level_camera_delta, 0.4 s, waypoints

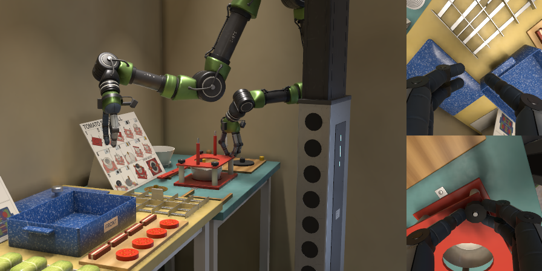R 113 432 2220, 0 100 0, 72 -1 -69, 18, tips 0 -19 144, 12 18 146, -12 16 146. L -283 283 1650, 0 100 0, 36 0 -93, 27, tips 0 23 145, 12 -21 147, -12 -21 147. Base. Camera 536, 0 16 99, 100 0 0

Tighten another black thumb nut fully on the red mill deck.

R502500502500586501484t500530484i500474488m500476489 L501500500t500500501i500500500m500500500 B500500500
